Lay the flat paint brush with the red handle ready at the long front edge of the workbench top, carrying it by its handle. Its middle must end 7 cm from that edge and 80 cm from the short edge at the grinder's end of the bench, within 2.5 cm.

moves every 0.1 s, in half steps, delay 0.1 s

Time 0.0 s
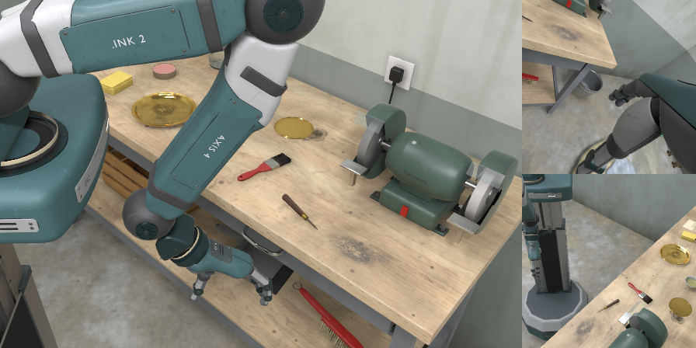C538 R494679392500600501600500506096t515488623i521606624m504606625e508549390

hold
Rm500498500
Ri498500500m500481499
Ri496500500m500456485
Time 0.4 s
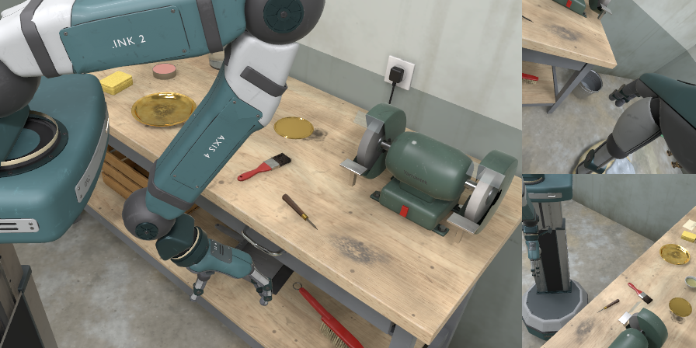C538 R494679392500600501600500506096t515488623i521606624m504605625e508549390

Ri495500500m501445462
Rm502458456
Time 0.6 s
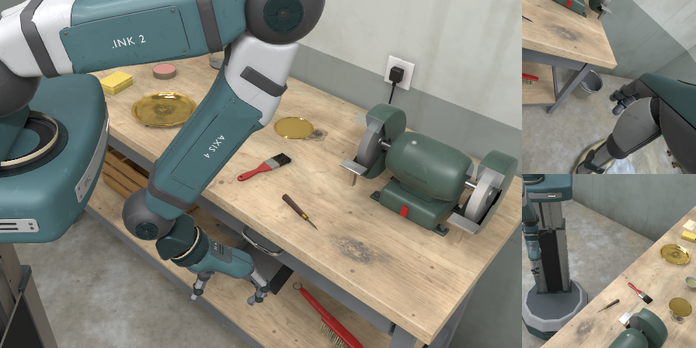C538 R494679392500600501600500506086t515488623i518605624m504573618e508549390

Ri498500500m502482468
hold
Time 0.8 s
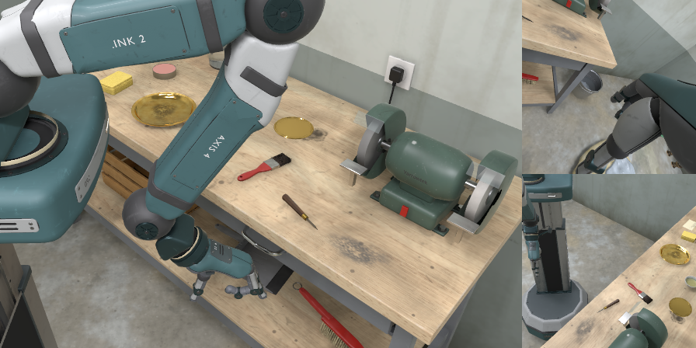C538 R494679392500600501600500506072t515488623i516604624m505545586e508549390

Rm500499494
Rt500501500i499499500m500500496
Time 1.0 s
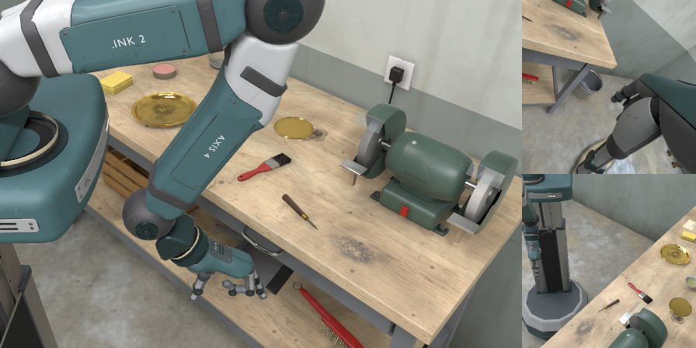C538 R494679392500600501600500506072t515488623i516605624m506544578e508549390

R500500508499494499500t500504501i500496501
R502500521497486497500t500514503i500487503m500499497
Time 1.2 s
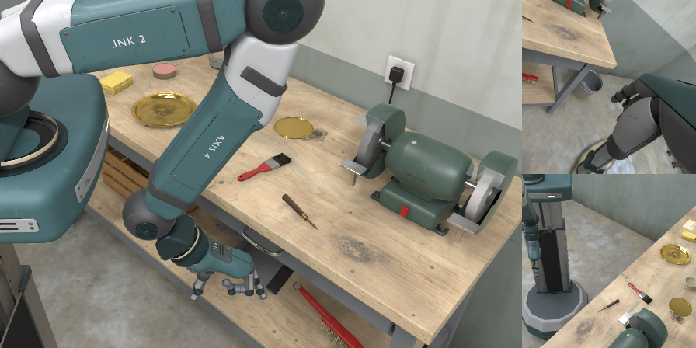C538 R494679392500600500600500507070t515489623i515604624m506544575e508549390

R502502535496478496500t500504501i500497501m500500499
R502502547494472494500t500502500i500499500
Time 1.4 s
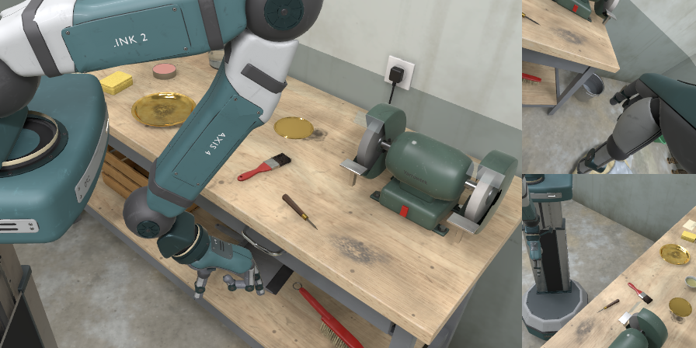C538 R494679395501600499599499513060t515496625i515597626m506543574e508549392

R503502555494468494500t499500500i500499500
R504502559493466493500t500510502i500489502m500500498
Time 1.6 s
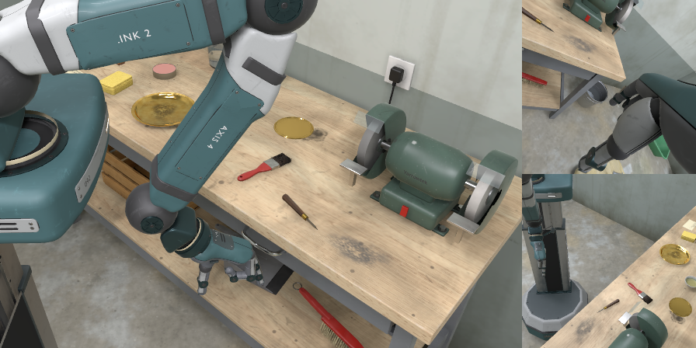C538 R494679400504600497597497524061t515495625i515598626m506544574e507550397

R504502562491464492500t500504500i500496500m500500501
R503502564491464492500t500501499m500500501
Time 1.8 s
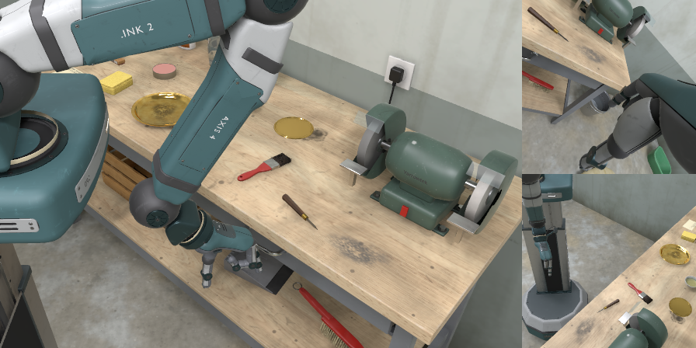C538 R495680406507600495593496536053t515500626i515592627m506544573e506550404

R501502565493464490500m500500501
R501504565493464490500t500502499i500499499
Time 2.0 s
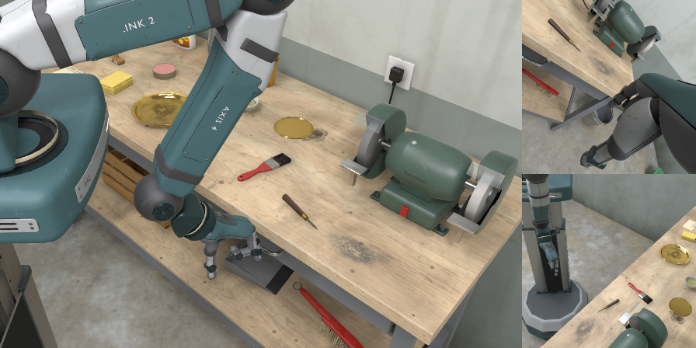C538 R496680413511599493587494548053t515500625i515593626m506544574e504549411

R503504566493464490500t500504500i500497500
R503502569493464487500t500505499i499496498
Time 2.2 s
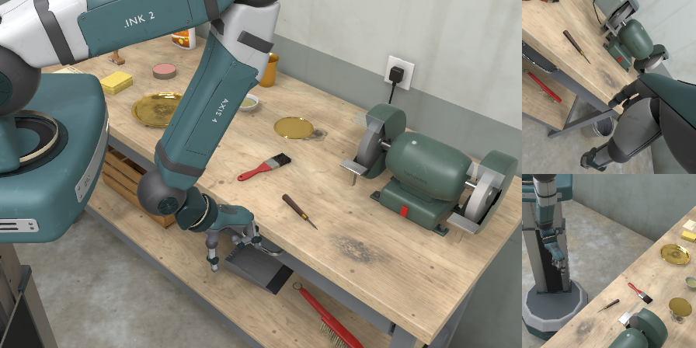C538 R496680419515598491580493559052t515501624i516592626m506544574e501550418

R503502572493464487500t500505495i500496495
R502504571493466487500t500505493i500495493
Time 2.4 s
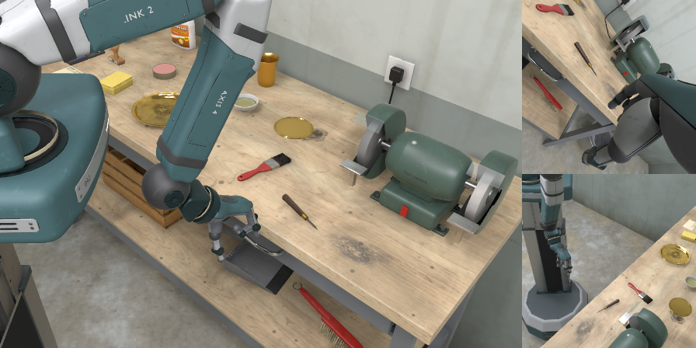C538 R497681426521597491571491570047t515504624i515589625m506544574e498549424

R503504572494466486500t500504493i500496492
R502504574494466486500t500504493i500496492
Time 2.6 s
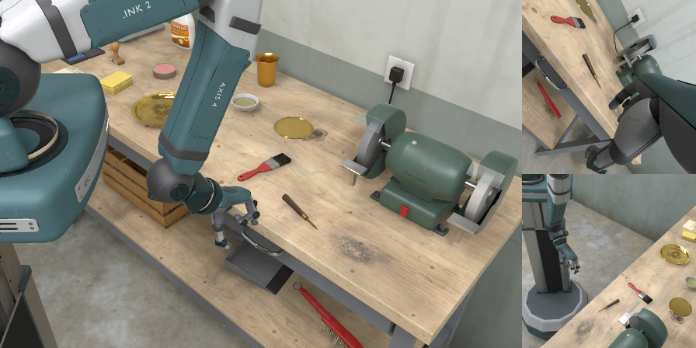C538 R497681433527596491562490578042t515508619i515585620m506544574e494549429

R503502578493466485500t500505491i500496492
R503502581494466483500t500505492i500496493
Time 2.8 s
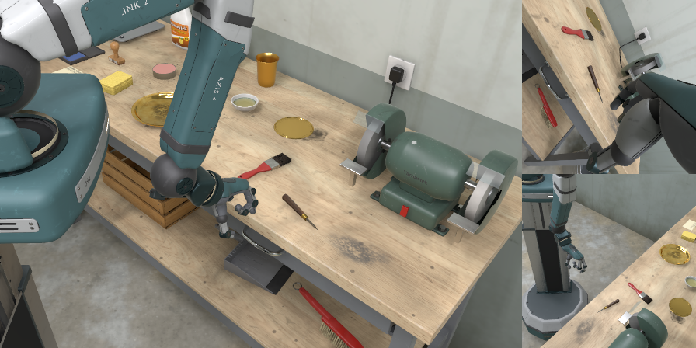C538 R498681441533594492551489586038t515510615i515582614m506544574e491549434

R502504582494466483500t501505493i501495494
R500506583494468483500t501504496i501495497
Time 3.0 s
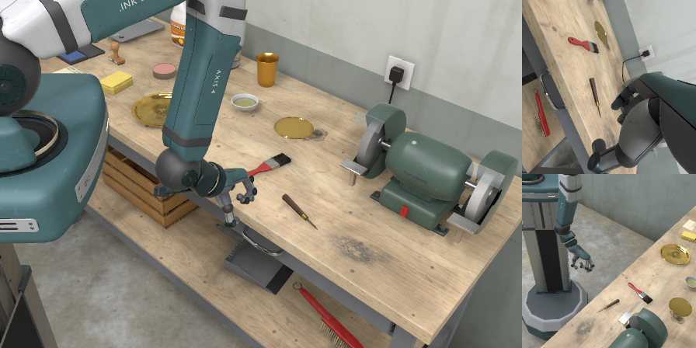C538 R499681450540592495539489591033t516514609i515580610m506544574e487549439

R502504588495468482500t500504499i500499500
R502504590495468479500t500505499i500496499m500500499
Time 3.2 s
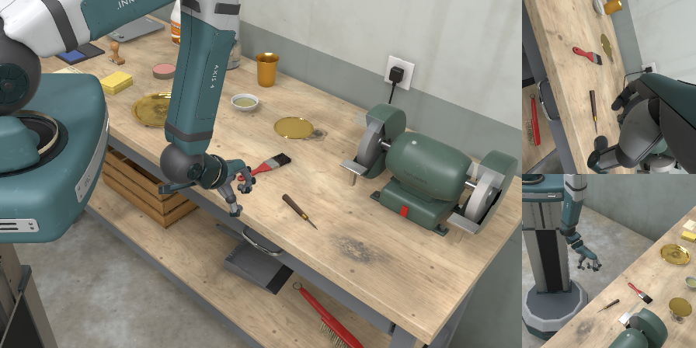C538 R500682459546589497527489596028t516517607i516576608m506544574e484550443

R504506595495468479500t500502500i500498500m500499500
R504506598495470479500t501503499i501495498m500500499
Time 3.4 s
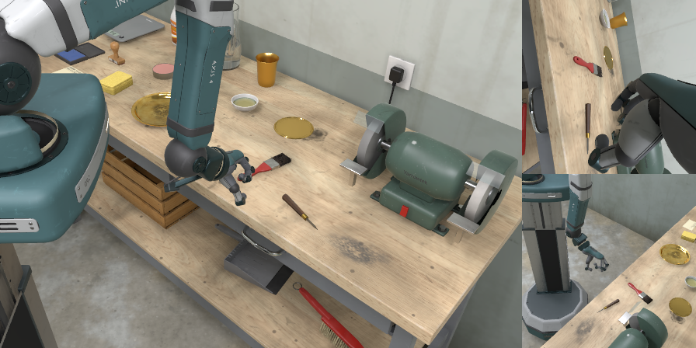C538 R500682468553585502515489598025t516519607i516575608m506544574e480551446

R504508600495470479500t501506498i501493498m500500497
R504508603497470477500t500499500i500501500m500500501
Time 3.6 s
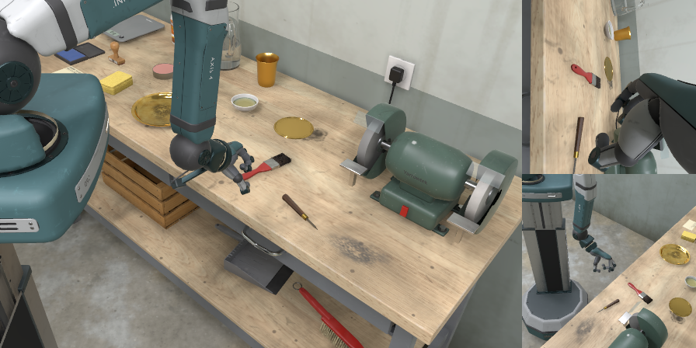C538 R501683479559581506503490599023t516520606i517573607m506543574e477552450

R507508606497472477500t500498500m500500501
R505508605497476480500m500500502
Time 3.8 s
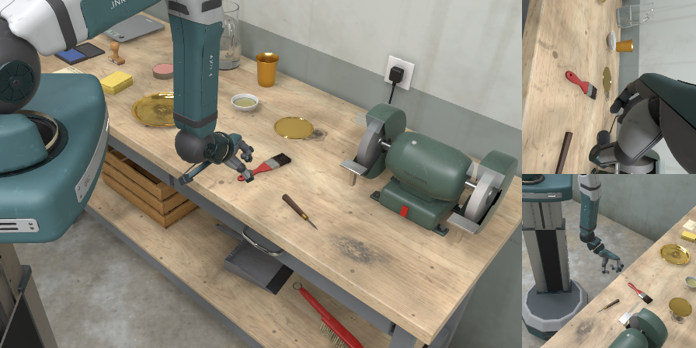C538 R502684490564576511492492599021t517522606i517572607m506543573e473555453

R506508597498480484500
R505510588498484487500
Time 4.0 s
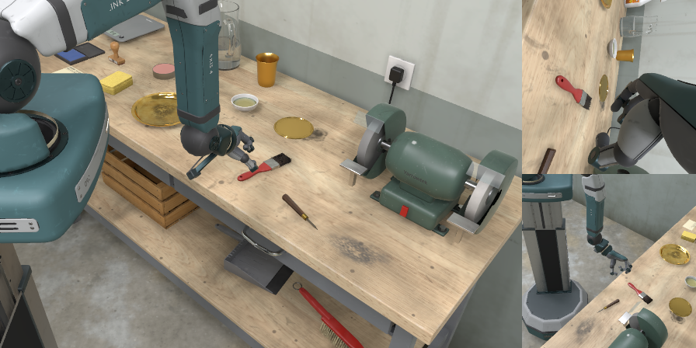C538 R504685501568571516483494598024t517520606i516574607m506543574e471558455

R503508569500488492500
R503506552
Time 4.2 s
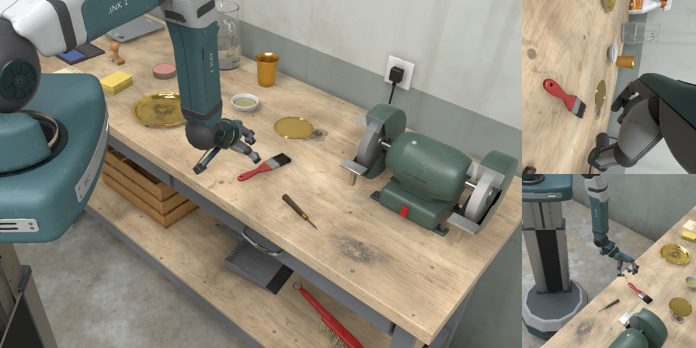C538 R505686510570568519478496597024t517520606i516575607m506543574e469561457

R502504532501496499500
hold
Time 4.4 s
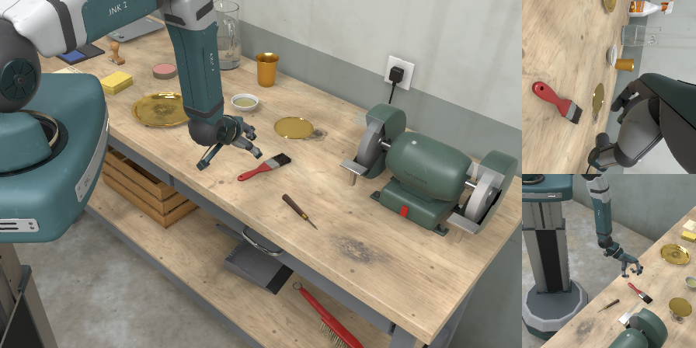C538 R505686514571568520476496597024t517520606i516575607m506543574e467563458

hold
hold
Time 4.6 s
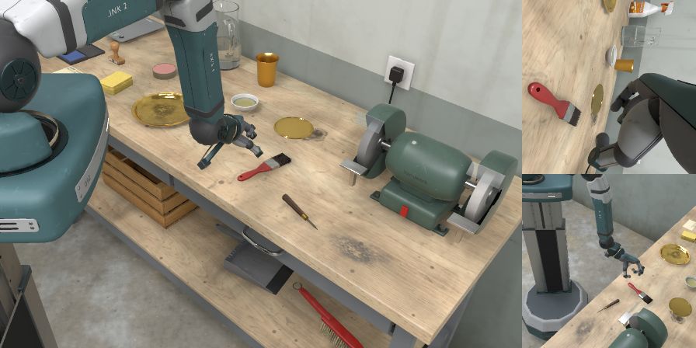C538 R505686515571567521475496597024t517520606i516575607m506543574e467564458

hold
R500506500
R500520500e500520500
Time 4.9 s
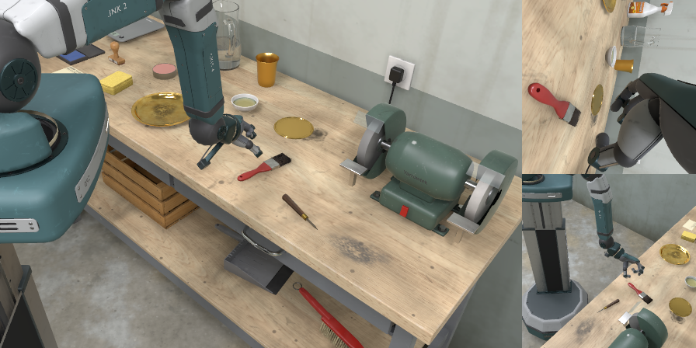C538 R505686515571567521475496597024t517520606i516575607m506543574e467564458

R499536499e500534500
R499544499e500542500
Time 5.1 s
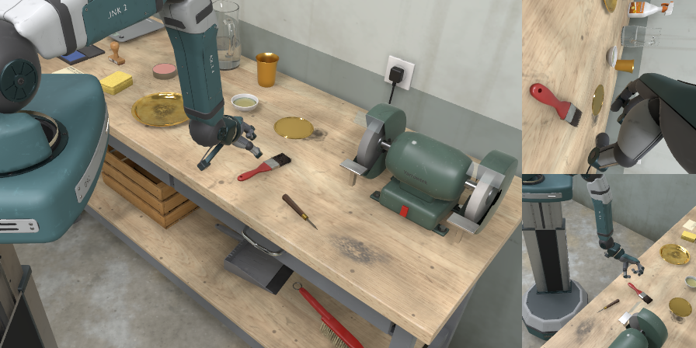C538 R505688516571567521475496597024t517520606i516575607m506543574e467565458

R500538500e500538500
R500526500e499528499
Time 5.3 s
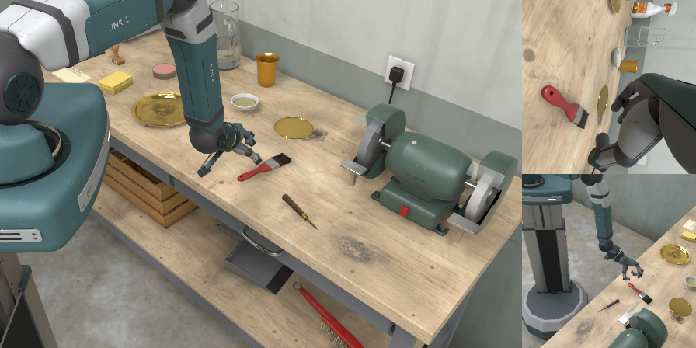C538 R505693515571567521475496597024t517520606i516575607m506543574e467570458

hold
hold
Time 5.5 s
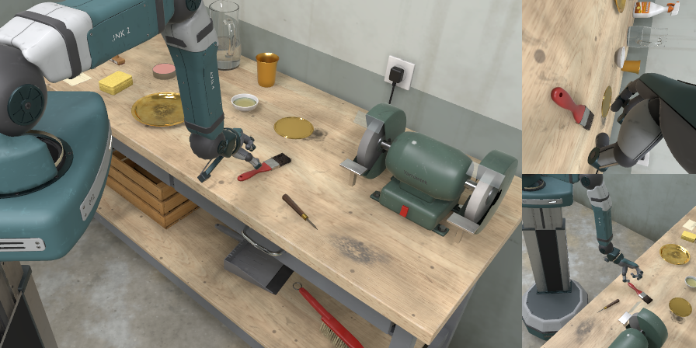C538 R505696515571567521475496597024t517520606i516575607m506543574e467573458

hold
hold
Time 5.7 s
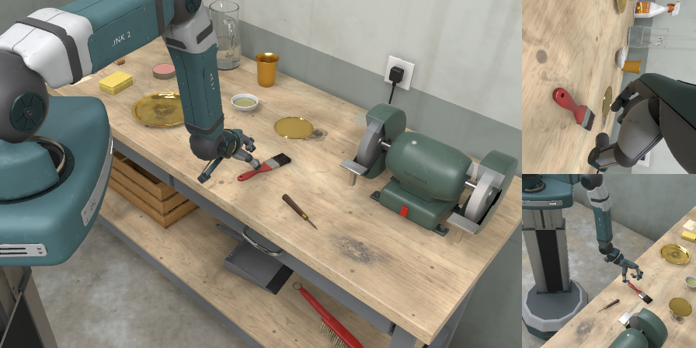C538 R505696516571567521475496597024t517520606i516575607m506543574e467573458

hold
R506510514
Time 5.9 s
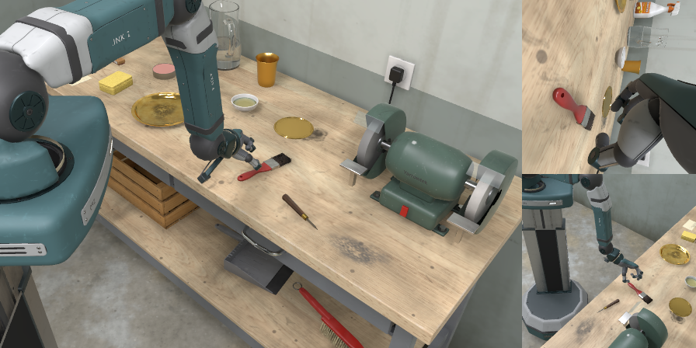C538 R505696515571567521475496597024t517520606i516575607m506543574e467574458

R511522527
R512536531
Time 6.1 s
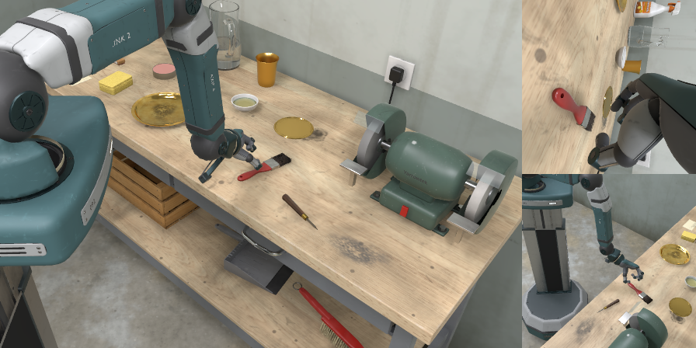C538 R506698517571567521475496597024t517520606i516575607m506543574e467574458

R511544527
R506548517
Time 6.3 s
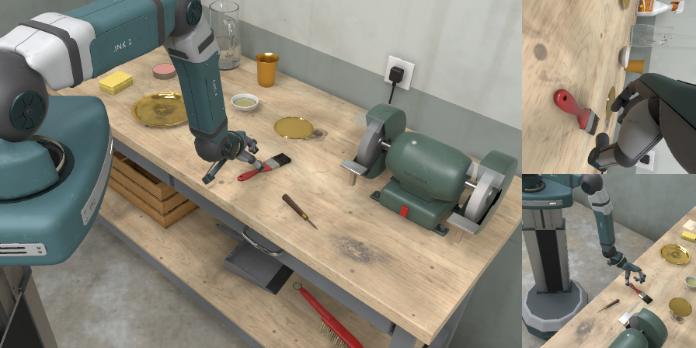C538 R507702520571567521475496597024t517520606i516575607m506543574e467579458

R502544510
R499536504
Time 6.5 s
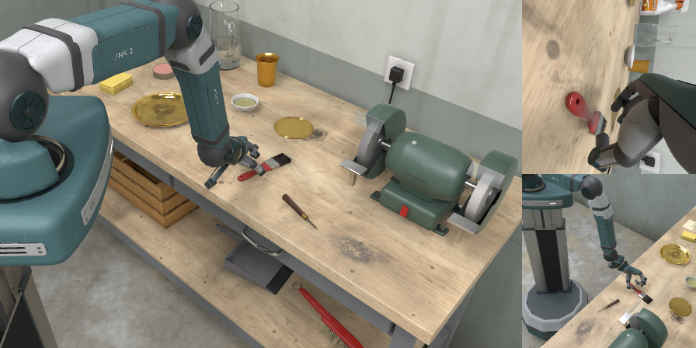C538 R508707522571567521475496597024t517520606i516575607m506543574e467585458

R499530501t500504500i500495500
R499524501
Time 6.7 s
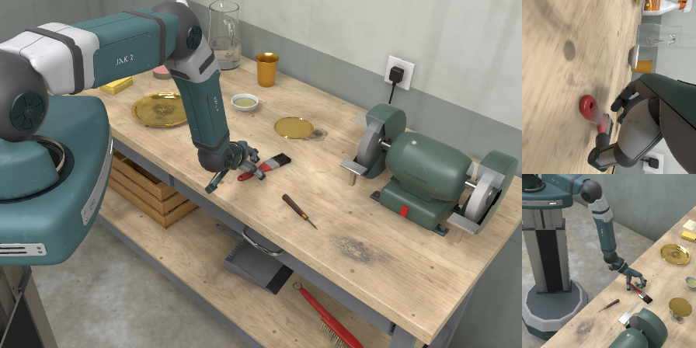C538 R508710522571567521475496597024t517520606i516575607m506543574e466589458

R500520500
R500514500i500495500
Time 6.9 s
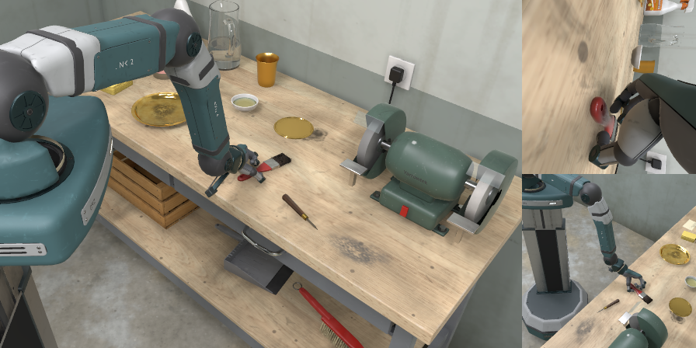C538 R508713523571567521475495597019t516523606i517570607m506543574e466592458

R499514499i501495500
R499514499t502502501
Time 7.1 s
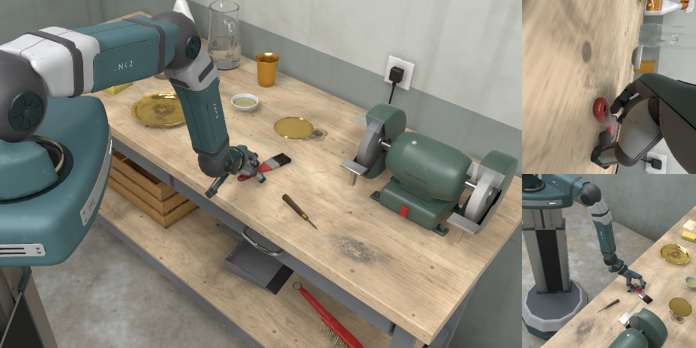C538 R508713523571567522475495597018t515523605i517569607m506543574e466593458

R499514499497500500500t503503501i501495500
Rt503504501
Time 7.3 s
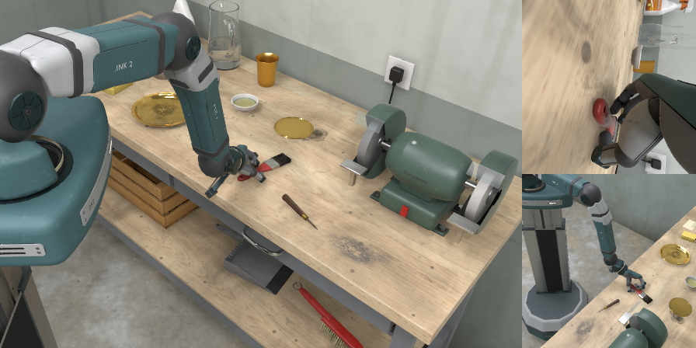C538 R508713523571567522475495597017t514524606i517568607m506543574e466594458

Rt503504501
Ri500500501
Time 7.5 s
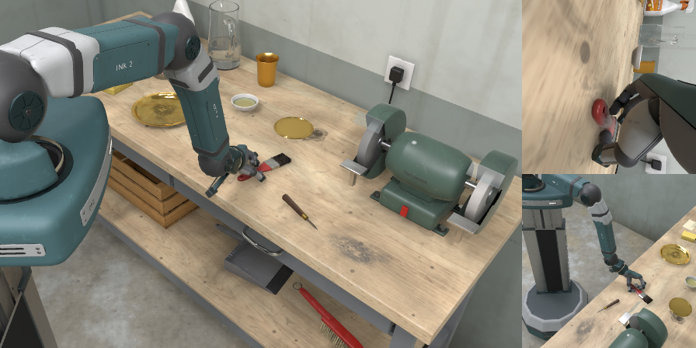C538 R508713523571567522475495597015t515525606i517567607m506543574e466594458

Rt503504500
hold
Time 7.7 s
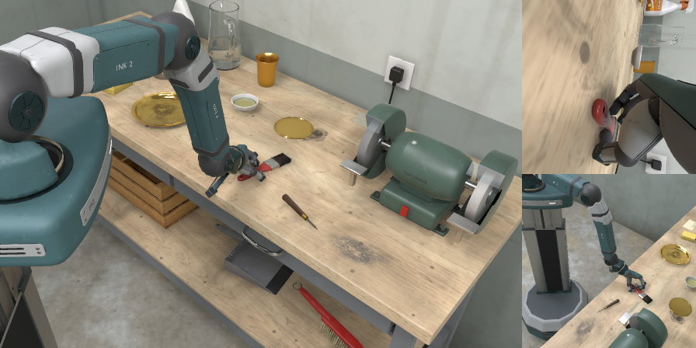C538 R508713523571567522475495597014t515527606i517567607m506543574e466594458

Rt502501500i500498500
Rt503506498i501492497m500500498
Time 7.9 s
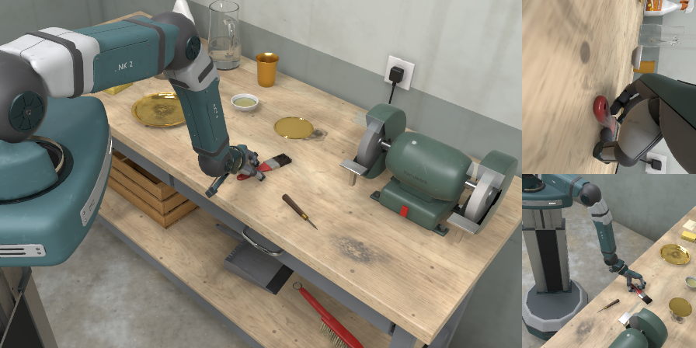C538 R508713523571567522475495597012t515528606i517567607m506543574e466594458

R500514494t503511496i502487495m500500497
Rt504513495i503485493m500500497
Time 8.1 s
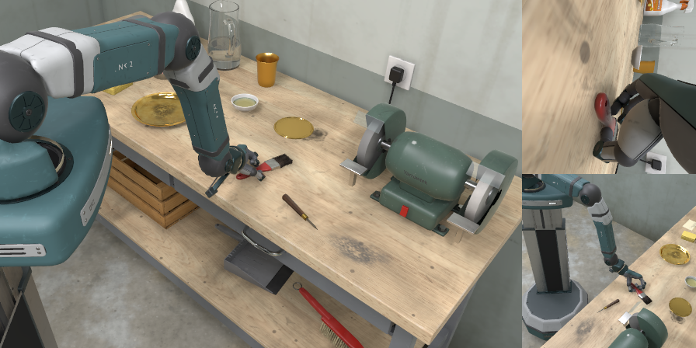C538 R508713523571567522475495597009t515530605i518565606m506543573e466594458

Rt503511497i502488496m500500497
Rt503510497m500500497
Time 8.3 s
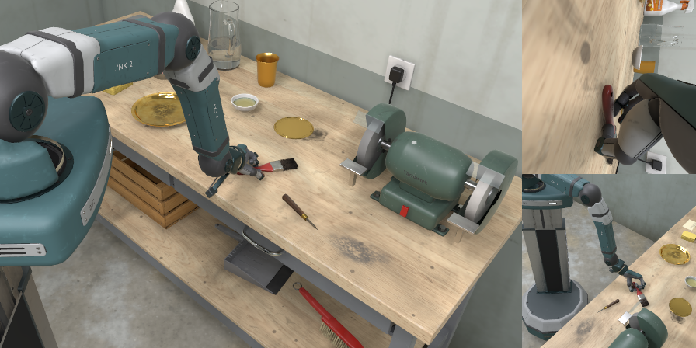C538 R508713523571567522475495597004t516533604i518562605m506543571e466594458

Rm500500497
R500514494t503510496i502488496m500500497
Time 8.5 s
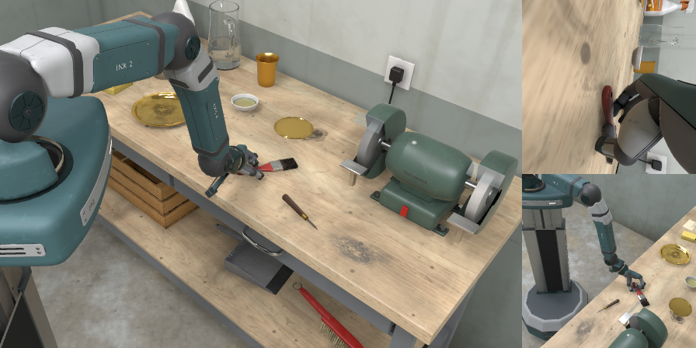C538 R508713523571567522475495597003t516534604i518562606m506543569e466594458

R500512494t503511495i502487495m500500497
R500502494
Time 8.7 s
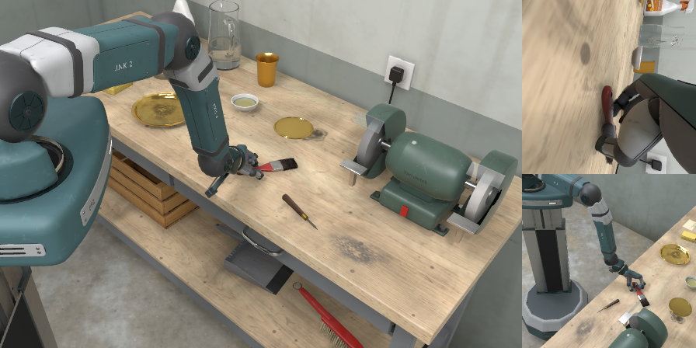C538 R507713523571567522475495597003t516534605i518562606m506544567e466594458

R501492493t503512494i502486494m500500497
R501478496
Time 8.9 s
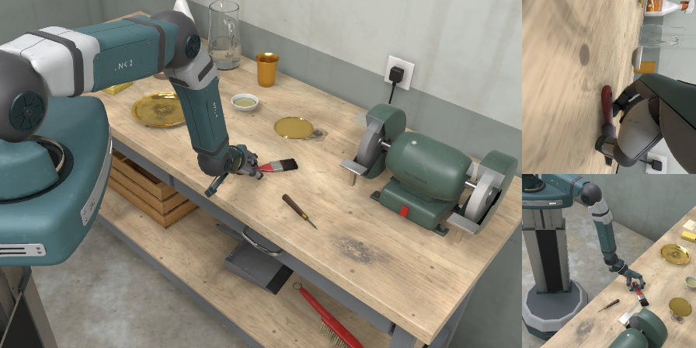C538 R507713523570568521475496597003t516534605i518561607m506543566e466593458

R501466499t502511494i502488494m500501498
R501462499t501507497i502492497m500501498
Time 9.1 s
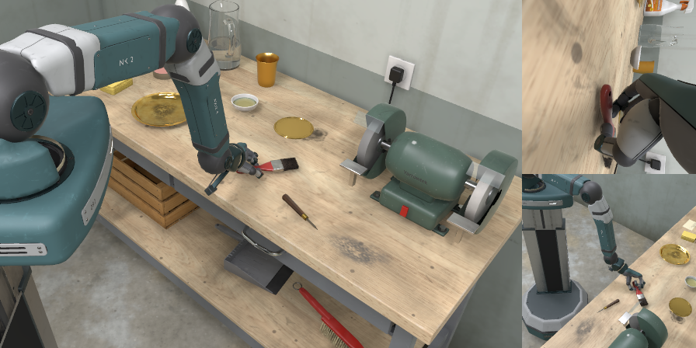C538 R507710523571568521475496597003t517534606i518561607m506544564e466591458

R503464500t500505498i501494498
R501470499500500500500m500501499
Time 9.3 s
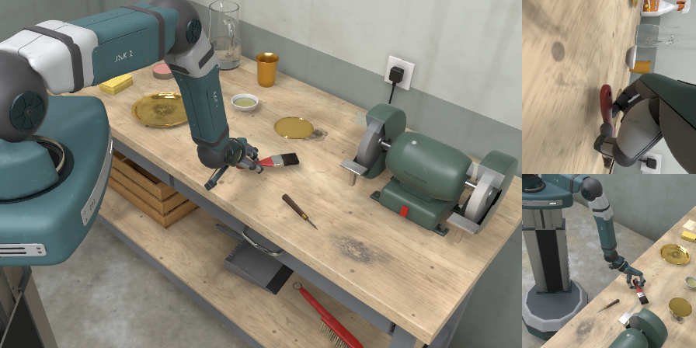C538 R507706522571567521475496597004t517534606i518560607m506544563e466587458

R500478500t500505497
R500486500
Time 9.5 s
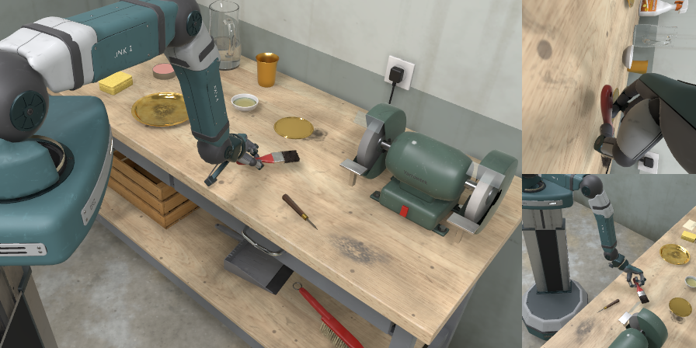C538 R508703522571567521475496597004t517533606i518560607m506545562e466583458

hold
hold
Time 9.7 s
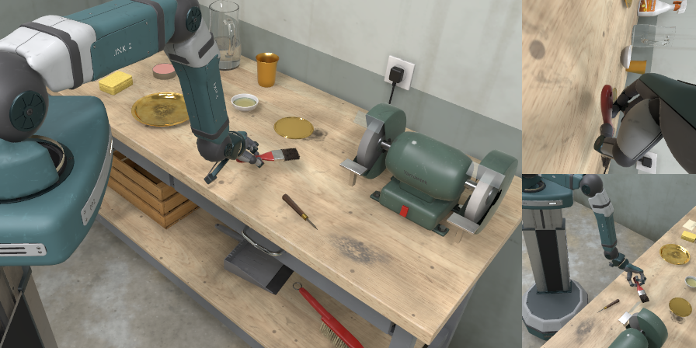C538 R507702522571567521475496597004t517533606i518560607m506545562e466582459

hold
R485492505500498500500
R468486511500494500500
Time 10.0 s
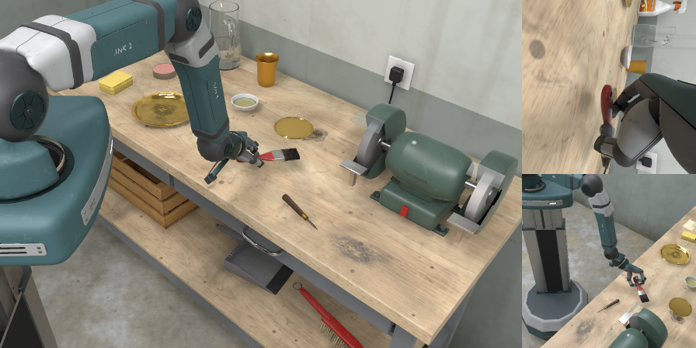C538 R507702522571567521475496597004t517533606i518560607m506545562e466582459

R451482517500490500500
R438484521500488500500
